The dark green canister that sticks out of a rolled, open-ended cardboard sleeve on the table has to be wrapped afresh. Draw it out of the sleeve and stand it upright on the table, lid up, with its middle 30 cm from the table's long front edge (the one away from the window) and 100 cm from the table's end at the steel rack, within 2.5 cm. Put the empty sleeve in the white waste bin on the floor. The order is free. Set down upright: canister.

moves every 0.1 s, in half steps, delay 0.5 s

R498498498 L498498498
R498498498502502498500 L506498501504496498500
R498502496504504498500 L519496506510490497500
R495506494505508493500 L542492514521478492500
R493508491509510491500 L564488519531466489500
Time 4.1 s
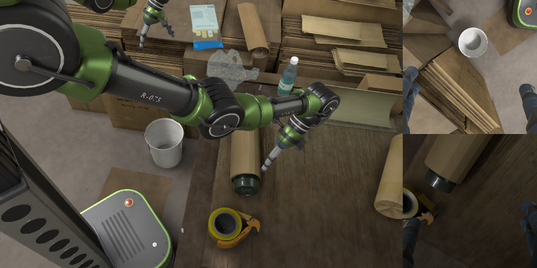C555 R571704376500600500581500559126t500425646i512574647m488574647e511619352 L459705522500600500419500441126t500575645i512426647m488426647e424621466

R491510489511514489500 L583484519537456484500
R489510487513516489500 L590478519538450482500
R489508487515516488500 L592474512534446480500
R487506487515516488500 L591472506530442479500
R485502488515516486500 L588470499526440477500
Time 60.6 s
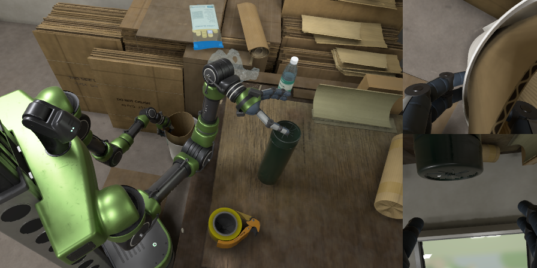C555 R569674396595528485516500599123t500429645i512570647m488570647e503740400 L455879521506600506598493518002t500510642i512491645m488491644e398807438

hold
hold
hold
hold
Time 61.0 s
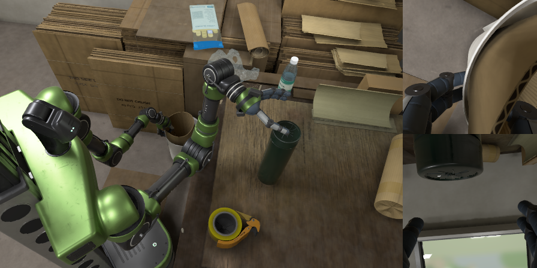C555 R569674396595528485516500599123t500429645i512570647m488570647e503740400 L455879521506600506598493518002t500510642i512491644m488491644e398807438

hold
hold
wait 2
Lt500493497
hold
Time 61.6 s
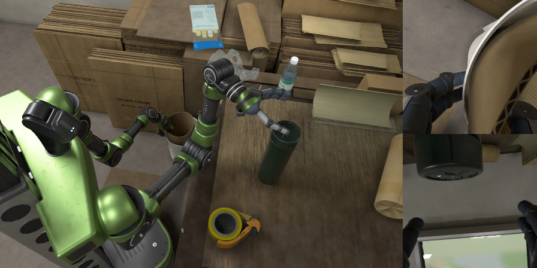C555 R569674396595528485516500599123t500429645i512570647m488570647e503740400 L455879521506600506598493518002t500510642i512491644m488491644e398807438

hold
hold
hold
hold
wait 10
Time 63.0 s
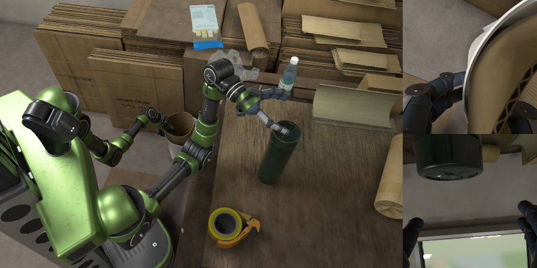C555 R569674396595528485516500599123t500429645i512570647m488570647e503740400 L455879521506600506598493518002t500510642i512491644m488491644e398807438

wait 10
L496496498
L492494497
L481492496
L471490495t500492497
L461490494i500506498
L453490491
L447494490i500507498m500506498
L445494490
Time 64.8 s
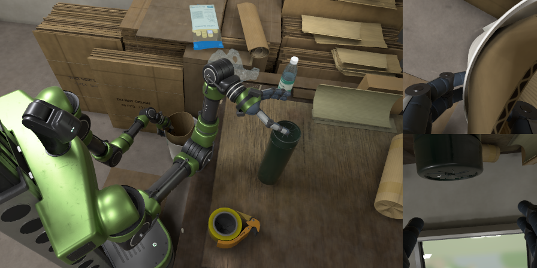C555 R569674396595528485516500599123t500429645i512570647m488570647e503740400 L454879521506600506598493518002t500510642i512491645m488491645e397808438

L445496490t500492497i500507497m500507498
L445496490i500507497
L445496490
L444498488t500491496i500508497m500507497
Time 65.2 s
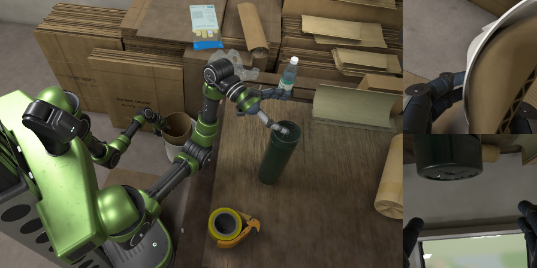C555 R569674396595528485516500599123t500429645i512570647m488570647e503740400 L448878520506600506598493518002t500510642i512491645m488491645e394809434

L445498490
L447500490
L453502491m500507497
L459502492
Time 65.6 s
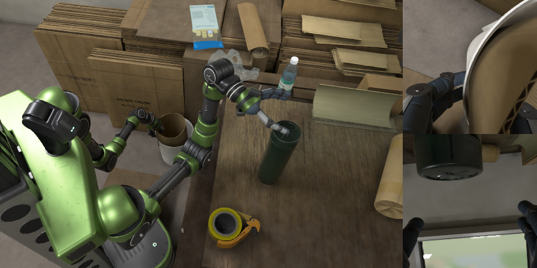C555 R569674396595528485516500599123t500429645i512570647m488570647e503740400 L438878518506600506598493518002t500510643i512491645m488491645e391810430

L471504493
L481504496
hold
hold
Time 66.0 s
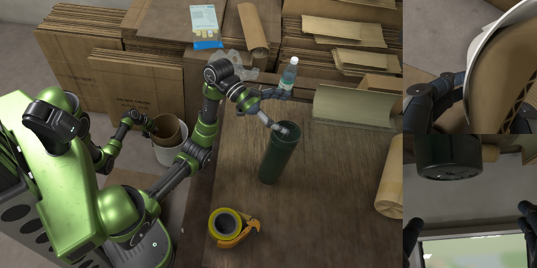C555 R569674396595528485516500599123t500429645i512570647m488570647e503740400 L430878516506600506598493518001t500510643i512491645m488491645e389810427

hold
hold
hold
hold
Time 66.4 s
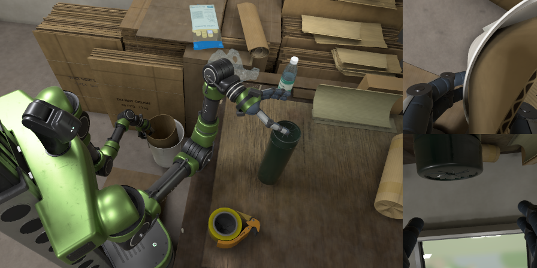C555 R569674396595528485516500599123t500429645i512570647m488570647e503740400 L426879516506600506598493518001t500510643i512492645m488491645e388811426

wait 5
Li500507497m500506498
Lt500496499i500503499m500503499
Lt500501500i500499500m500499500
Lt500502500i500498500m500498500
Lt500503500i500497500m500497500
Lt500503500i500496500m500496500
Lt500511501i500488501m500489501
Lt500521502i500480501m500481501
Li500481501m500481501
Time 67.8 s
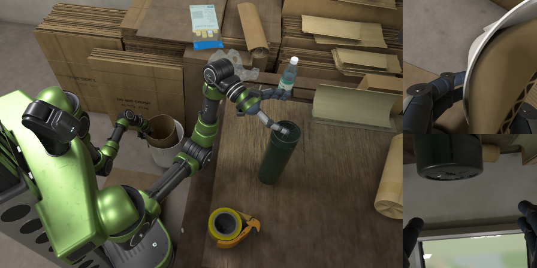C555 R569674396595528485516500599123t500429645i512570647m488570647e503740400 L425879516506600506598493518004t500511643i512491645m488490645e388811426

Li500487500
hold
Lt500502500i500497500m500497500
Li500498500m500498500
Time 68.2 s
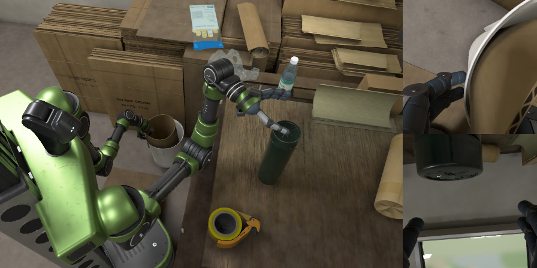C555 R569674396595528485516500599123t500429645i512570647m488570647e503740400 L425879515506600506598493518019t500519644i512483646m488483646e388811425

L500494500t500510500i500490500m500490500
L502490500t500518500i500482500m500482500
L504476500t500522500i500477500m500477500
L508462501t500516500
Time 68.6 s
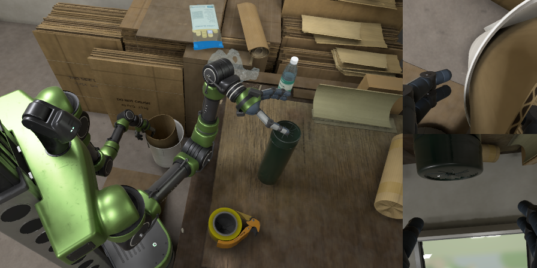C555 R569674396595528485516500599123t500429645i512570647m488570647e503740400 L425879516506600506598493518050t500534645i512467646m488467646e388811426

L510444501
L510428501
L508414501i500499500m500499500
L506404501
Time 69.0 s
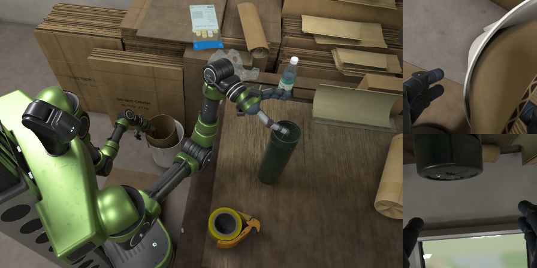C555 R569674396595528485516500599123t500429645i512570647m488570647e503740400 L426878516506600506598493518083t500550646i512451647m488451647e388811425

L504398500
L502394500
L500394498
L498396498
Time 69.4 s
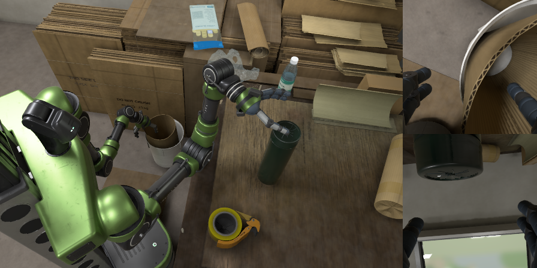C555 R569674396595528485516500599123t500429645i512570647m488570647e503740400 L427868516506600506598493518100t500559646i512442647m488442647e388811425

L496412498
L496434498
L498460498
hold
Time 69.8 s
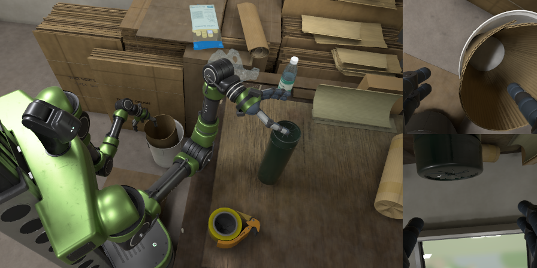C555 R569674396595528485516500599123t500429645i512570647m488570647e503740400 L428849516506600506598493518100t500559646i512442647m488442647e389810426

hold
hold
hold
hold
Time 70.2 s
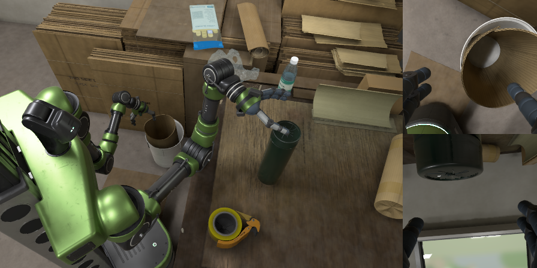C555 R569674396595528485516500599123t500429645i512570647m488570647e503740400 L427839516506600506598493518100t500559646i512442647m488442647e389810429

hold
hold
hold
hold
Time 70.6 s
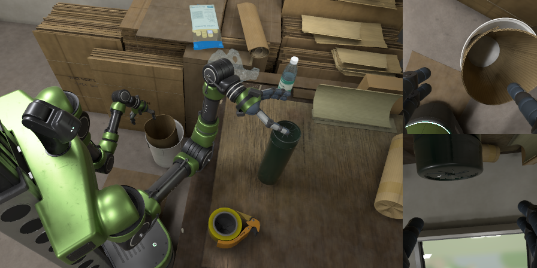C555 R569674396595528485516500599123t500429645i512570647m488570647e503740400 L427838516506600506598493518100t500559646i512442647m488442647e389810429

hold
hold
hold
hold
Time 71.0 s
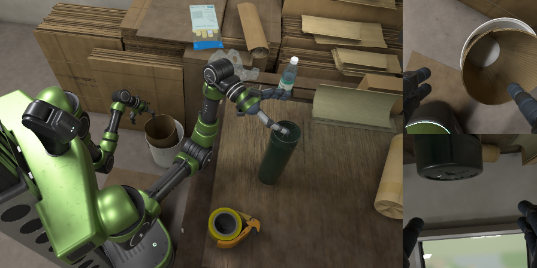C555 R569674396595528485516500599123t500429645i512570647m488570647e503740400 L427838516506600506598493518100t500559646i512442647m488442647e389810429

hold
hold
hold
hold
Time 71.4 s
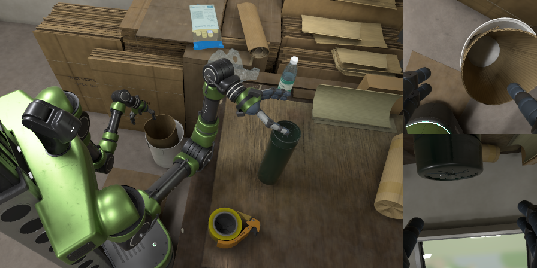C555 R569674396595528485516500599123t500429645i512570647m488570647e503740400 L427838516506600506598493518100t500559646i512442647m488442647e389810429

done
